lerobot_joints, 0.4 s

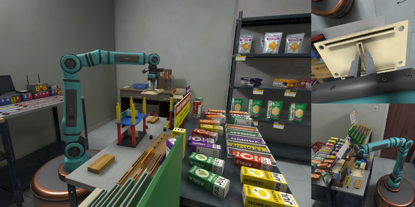R joints -72 -1 93 0 89 36, 244 553 256, 0 0 -100, -59 81 0, 12. Base. Camera 1304 -169 458, -79 56 -24, 57 82 1
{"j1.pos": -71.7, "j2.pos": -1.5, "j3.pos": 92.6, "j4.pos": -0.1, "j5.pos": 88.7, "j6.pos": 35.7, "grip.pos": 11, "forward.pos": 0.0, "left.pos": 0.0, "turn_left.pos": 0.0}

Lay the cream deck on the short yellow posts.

{"j1.pos": -63.3, "j2.pos": -6.0, "j3.pos": 93.0, "j4.pos": 0.1, "j5.pos": 92.8, "j6.pos": 26.1, "grip.pos": 0, "forward.pos": 0.0, "left.pos": -0.1, "turn_left.pos": 0.0}
